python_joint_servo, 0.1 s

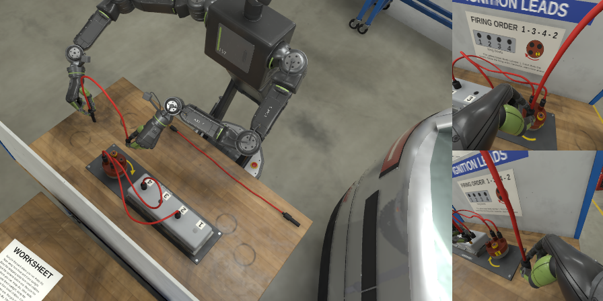R joints 68 64 -87 72 145 -39 -20, 555 -324 164, -6 70 -71, 100 10 1, 2, tips 16 35 123, 16 59 125, 7 45 63, -10 43 56, -22 42 51. L joints 59 10 -77 94 9 -75 128, 559 -101 191, 36 -60 -71, -86 -52 0, 0, tips 16 -36 123, 16 -58 124, 7 -45 63, -10 -43 56, -22 -41 51. Torso joints 470. Base. Camera 962 505 1369, -45 -23 -86, -62 77 12
right.servo_j([1.187, 1.121, -1.519, 1.250, 2.531, -0.680, -0.345])
right.gripper.move(0.002)
right.move_thumb(0.016, 0.035, 0.123)
right.move_index(0.016, 0.059, 0.125)
right.move_middle(0.007, 0.045, 0.063)
right.move_ring(-0.010, 0.043, 0.056)
right.move_little(-0.022, 0.042, 0.051)
left.servo_j([1.036, 0.177, -1.349, 1.639, 0.152, -1.316, 2.240])
left.gripper.move(0.000)
left.move_thumb(0.016, -0.036, 0.123)
left.move_index(0.016, -0.058, 0.124)
left.move_middle(0.007, -0.045, 0.063)
left.move_ring(-0.010, -0.043, 0.056)
left.move_little(-0.022, -0.041, 0.051)
torso.move(0.470)
base.move(0.000, 0.000, 0.000)

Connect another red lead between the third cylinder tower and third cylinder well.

right.servo_j([1.100, 1.006, -1.428, 1.139, 2.480, -0.674, -0.351])
right.gripper.move(0.000)
right.move_thumb(0.020, 0.062, 0.111)
right.move_index(0.021, 0.032, 0.111)
left.servo_j([1.041, 0.157, -1.343, 1.518, 0.157, -1.216, 2.218])
left.move_thumb(0.021, -0.063, 0.111)
left.move_index(0.022, -0.032, 0.110)
left.move_ring(-0.010, -0.044, 0.055)
left.move_little(-0.021, -0.041, 0.051)
